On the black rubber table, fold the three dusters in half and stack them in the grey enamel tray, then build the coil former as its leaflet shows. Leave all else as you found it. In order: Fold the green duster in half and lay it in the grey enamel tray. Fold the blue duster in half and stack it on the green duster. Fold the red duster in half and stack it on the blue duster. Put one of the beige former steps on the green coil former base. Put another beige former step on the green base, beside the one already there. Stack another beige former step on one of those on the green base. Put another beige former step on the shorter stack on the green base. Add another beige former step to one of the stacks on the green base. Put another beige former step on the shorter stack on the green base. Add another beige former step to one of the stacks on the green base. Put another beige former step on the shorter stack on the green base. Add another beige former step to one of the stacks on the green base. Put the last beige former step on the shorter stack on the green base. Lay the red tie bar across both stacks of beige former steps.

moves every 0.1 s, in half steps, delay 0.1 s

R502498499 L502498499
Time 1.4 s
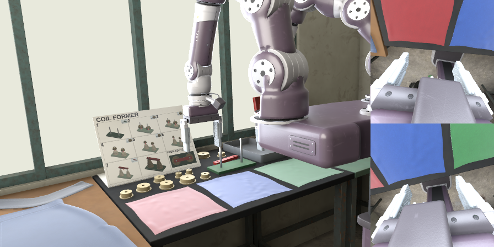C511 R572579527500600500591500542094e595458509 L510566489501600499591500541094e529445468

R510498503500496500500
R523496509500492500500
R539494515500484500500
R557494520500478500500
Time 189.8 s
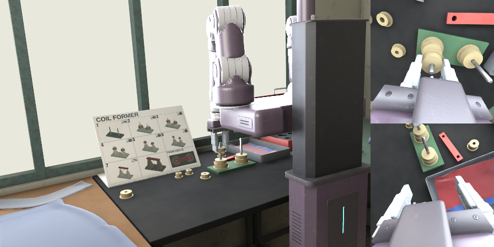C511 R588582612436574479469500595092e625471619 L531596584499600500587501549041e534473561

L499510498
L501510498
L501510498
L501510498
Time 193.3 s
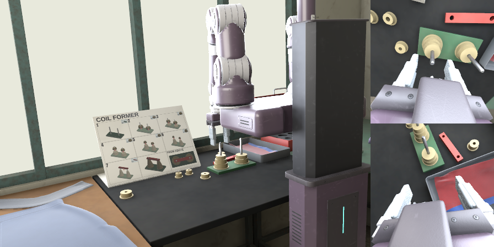C511 R588582612436574479469500595092e625471619 L531585583500600500587500549057e533464555

L433474458
L419488448499498502500
L419496448
L421500448
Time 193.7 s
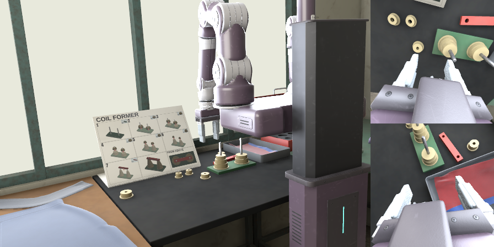C511 R588582612436574479469500595092e625471619 L516582574500600501587499549057e525460548

L419502448
L417504447
L416506445
L414506444
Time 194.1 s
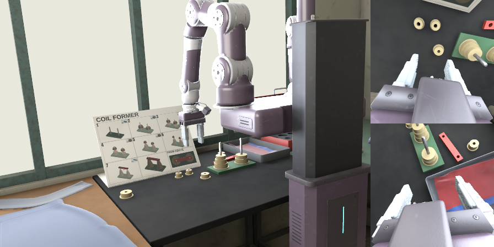C511 R588582612436574479469500595092e625471619 L500583564501600501587499549057e514460543

L414508444
L414508444
L416510445
L415512447
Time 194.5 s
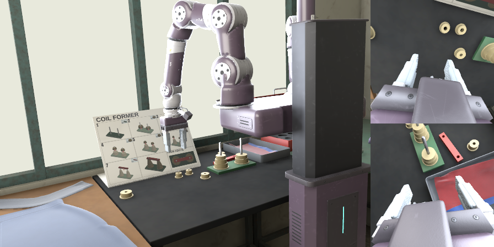C511 R588582612436574479469500595092e625471619 L480585552501600501587498549057e503463537

L419514448
L421514448
L423514451
L426516452
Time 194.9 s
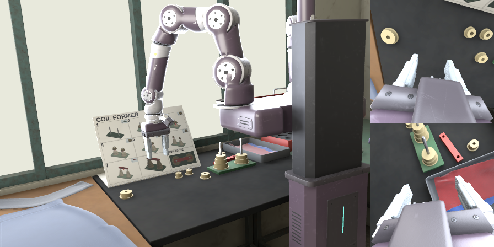C511 R588582612436574479469500595092e625471619 L466588543501600501587498549057e493467531

L430518455
L433520458
L438522462
L443524465
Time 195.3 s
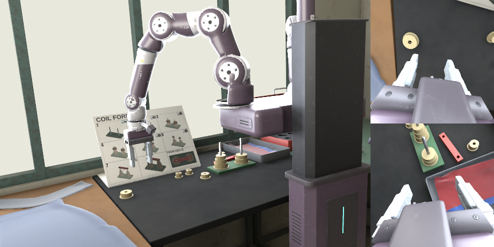C511 R588582612436574479469500595092e625471619 L452592535501600501587499549057e484473526

L447530468
L452550472
L459570476
L475578485
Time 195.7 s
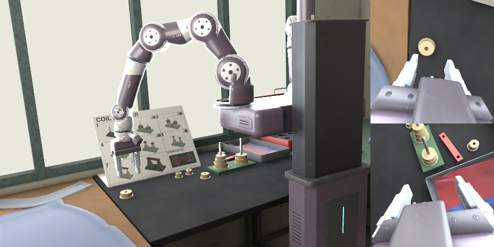C511 R588582612436574479469500595092e625471619 L442602529501600501587499549057e476484523

L491574493
L499558498
L501542498
L502522499
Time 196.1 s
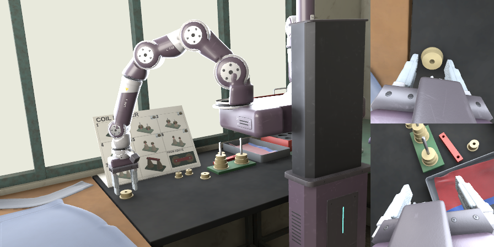C511 R588582612436574479469500595092e625471619 L441615529501600501587499549057e472495523

L502506501499500502500
hold
hold
hold
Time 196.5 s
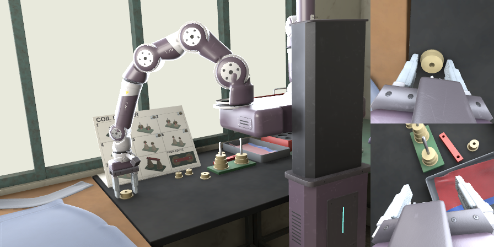C511 R588582612436574479469500595092e625471619 L441616529500600500587500549057e472496523

hold
L502498499
L504498499
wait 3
L499500502500500500493
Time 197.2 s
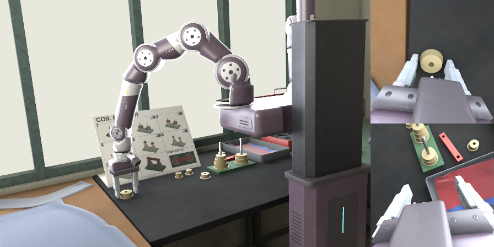C511 R588582612436574479469500595092e625471619 L441616529500600500587500549057e472496523

L498500501500500500460
L498498501500500500460
L500498500499500502490
L500498500499500502490
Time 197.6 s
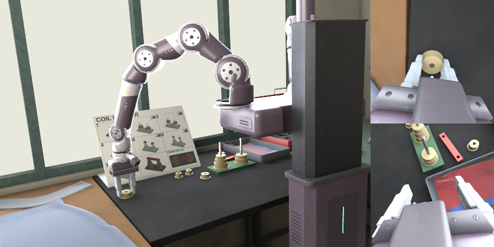C511 R588582612436574479469500595092e625471619 L441616529500600500587500549040e472496524

L502498499500500500490
hold
hold
hold
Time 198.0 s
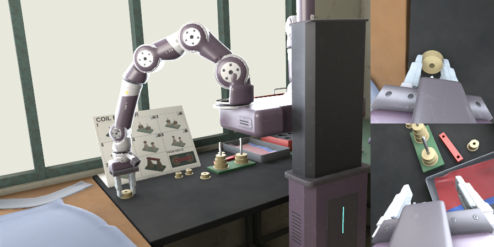C511 R588582612436574479469500595092e625471619 L441616529500600500587500549040e472496524

L501484498
L501468498
L502450501502502501500e518464497
L504438501
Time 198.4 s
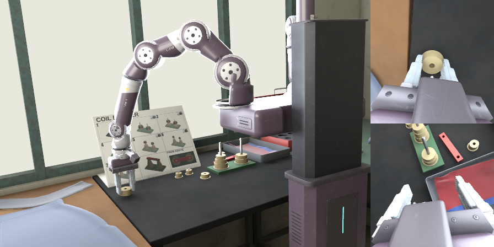C511 R588582612436574479469500595092e625471619 L440610529500600500587500549040e474491523

L510422503
L519414505
L530420511
L537434517
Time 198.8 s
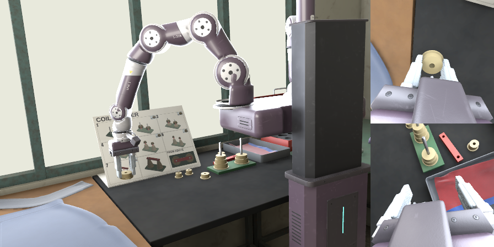C511 R588582612436574479469500595092e625471619 L445593531499600501587500549040e481478523

L540454520
L544470521
L549480524
L554482528
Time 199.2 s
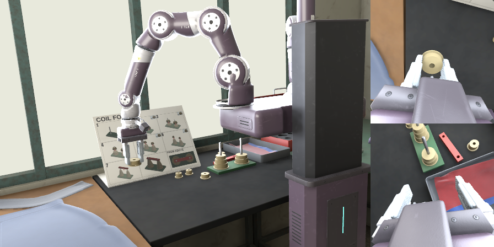C511 R588582612436574479469500595092e625471619 L454587536499600500587500549040e488470525

L562484532
L567484536
L570486539
L574486540
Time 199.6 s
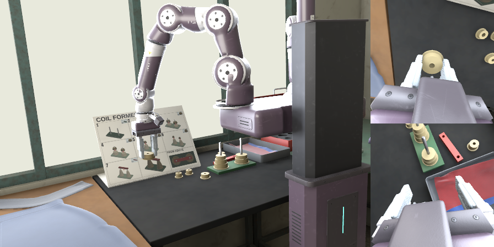C511 R588582612436574479469500595092e625471619 L465584543499600500587501549040e496465530

L577488543
L579490543
L581490546
L582492546
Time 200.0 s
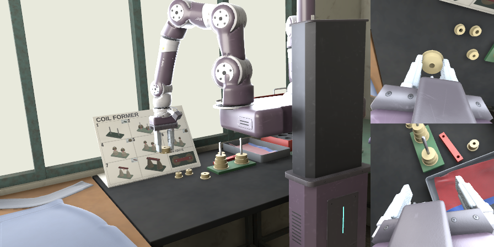C511 R588582612436574479469500595092e625471619 L481582552499600500587501549040e505461535

L582494548
L582494548
L582494546
L581496544
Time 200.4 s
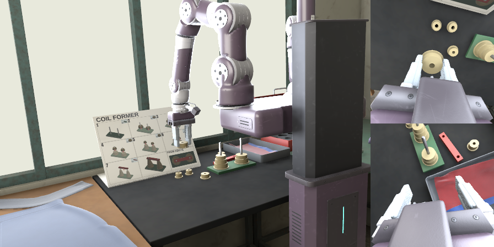C511 R588582612436574479469500595092e625471619 L497580562498600500587502549040e515459540

L579498545
L577498545
L575498542e541504518
Re500500500 L571498541501500496500e539506517
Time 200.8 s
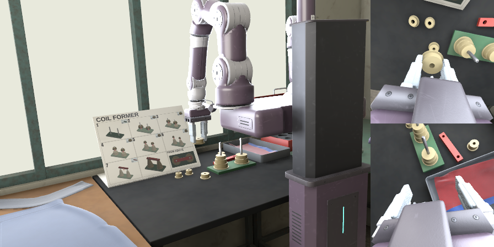C511 R588583612436574479469500595092e625471619 L513580571498600500587502549040e524459545

L571498541
L571498543
L571500543
L571500543
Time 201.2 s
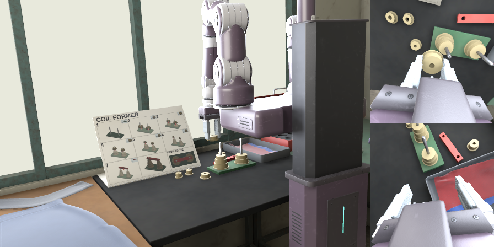C511 R588583612436574479469500595092e625471619 L527580580499600500587501549040e532460550

L571500543
L571498543
L570498541
L568500540
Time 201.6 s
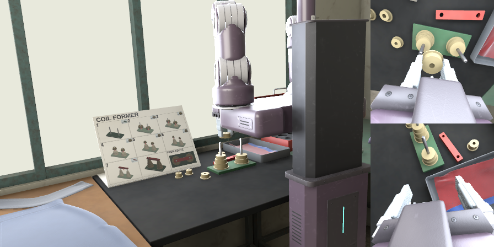C511 R588583612436574479469500595092e625471619 L541580589499600500587501549040e540462555

L564506537
L559512533
L547514526
L534510518
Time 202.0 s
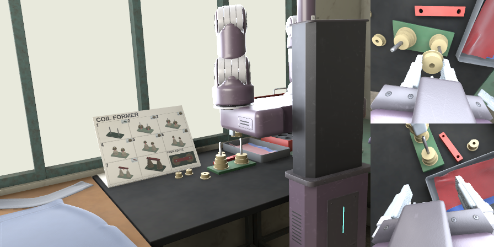C511 R588583612436574479469500595092e625471619 L554583597499600500587501549040e547466559

L518504509
hold
hold
hold
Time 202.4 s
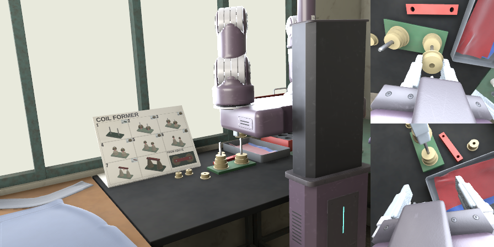C511 R588582612436574479469500595092e625471619 L555583598499600500587501549040e548467560

hold
hold
L497500497
hold
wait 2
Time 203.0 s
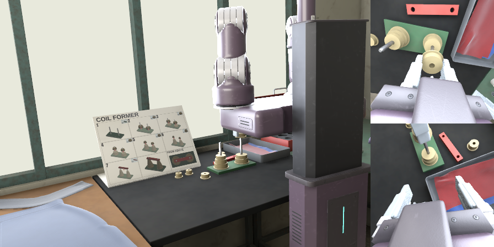C511 R588583612436574479469500595092e625471619 L555583597499600500587501549040e548467560

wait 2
L501500498
L501502498
L499504498
L499504498
L499504498
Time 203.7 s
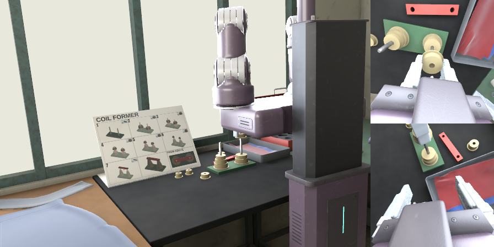C511 R588583612436574479469500595092e625471619 L555584598499600500587501549040e548468561

L499506498
L499506498
L499508498
L499508498
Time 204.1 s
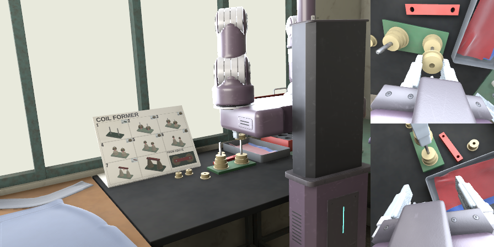C511 R588582612436574479469500595092e625471619 L555586598499600500587501549040e548469562

L499510498
L501510498
L501510498
L499510498
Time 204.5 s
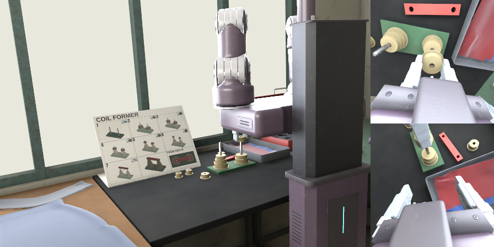C511 R588583612436574479469500595092e625471619 L555588598499600500587501549040e548471563

L499510498
L499508498
L499508498
L499510498
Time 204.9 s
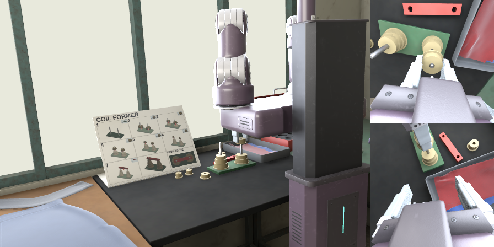C511 R588582612436574479469500595092e625471619 L555591598499600500587501549040e548472564

L499512498
L499510498
L499508498
L499508498
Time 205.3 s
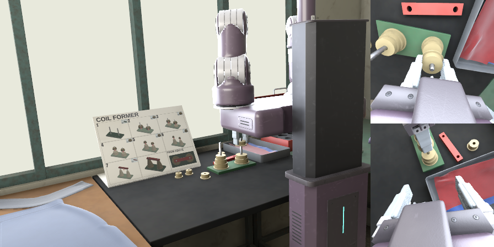C511 R588583612436574479469500595092e625471619 L555593598499600500587501549040e549474565

L499510498
L501510498
L501510498
L499510498
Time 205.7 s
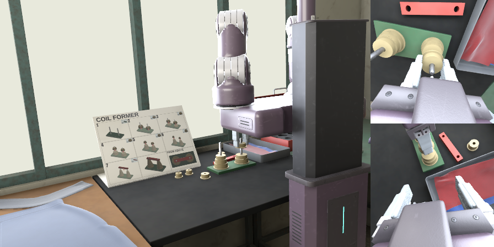C511 R588583612436574479469500595092e625471619 L555596598499600500587501549040e549476566

L499510498
L499508498
L501508498
L501510498
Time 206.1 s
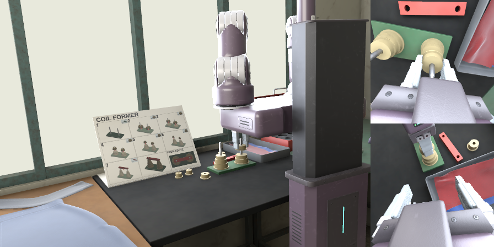C511 R588582612436574479469500595092e625471619 L555598598499600500587501549040e549478567

L499510498
L499510498
L499510498
L499510498
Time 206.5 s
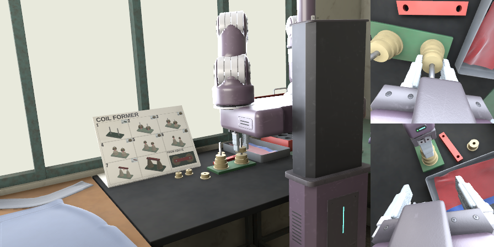C511 R588583612436574479469500595092e625471619 L555600597499600500587501549040e549480568

L499508498
L499508498
L501510498
L501510498
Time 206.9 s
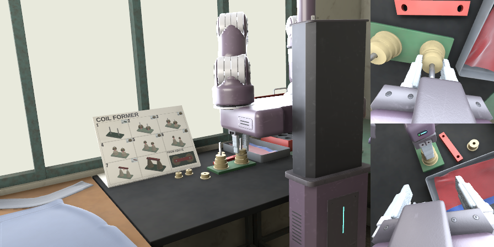C511 R588582612436574479469500595092e625471619 L555603598499600500587501549040e549482569

hold
L499500498
hold
hold
L499500498501500498510
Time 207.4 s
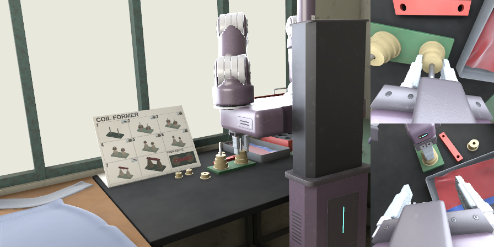C511 R588583612436574479469500595092e625471619 L555603598500600500587500549040e550482569

L499500498501500498516
hold
hold
L501496498
L501492498
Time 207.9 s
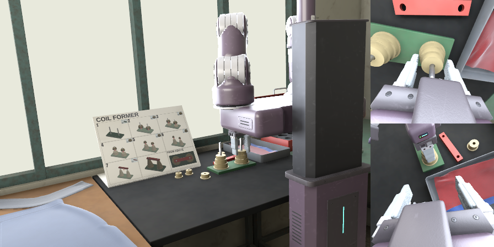C511 R588583612436574479469500595092e625471619 L555603598500600500587500549056e549482569

hold
hold
hold
L499482498
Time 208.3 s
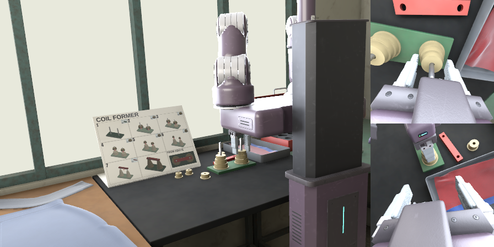C511 R588582612436574479469500595092e625471619 L555603598500600500587500549056e549482569

L499464498
L499442498
L499428498
L499428498
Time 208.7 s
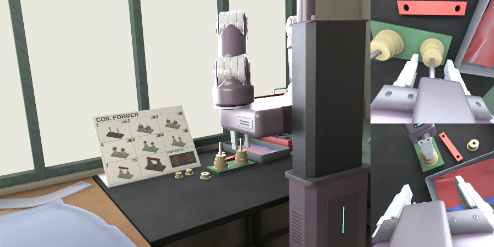C511 R588583612436574479469500595092e625471619 L555594598500600501587500549056e548473565

L493440494500500500496
L474454476
L450466457
L435480444
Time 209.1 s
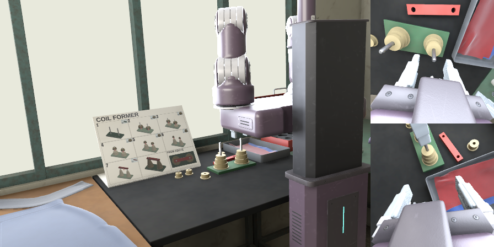C511 R588583612436574479469500595092e625471619 L552583595500600501587499549052e544464558

L429492442
Re499500502 L427498442e461490468
L425500443
L425502443
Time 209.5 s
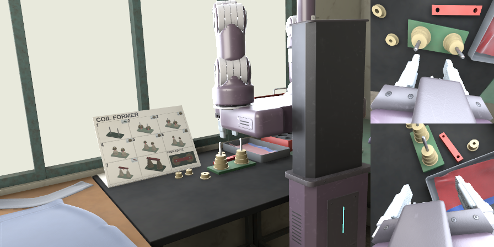C511 R588582612436574479469500595092e625471619 L535581582501600501587498549052e536461551

L429504444
L432504447
L437508451
L442522454
